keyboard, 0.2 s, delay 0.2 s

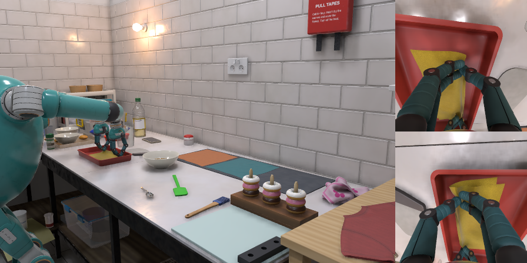R -420 451 1768, 7 99 7, -75 10 -65, 0, tips 0 -8 145, 12 4 146, -12 5 147. L -543 451 1910, 5 100 5, 75 -7 65, 0, tips 0 5 145, 12 -2 145, -12 -4 146. Base. Camera 1246, 0 19 98, 100 2 0

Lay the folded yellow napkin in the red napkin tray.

R> d2 f1 w1 l1 L> d1 f2 w1
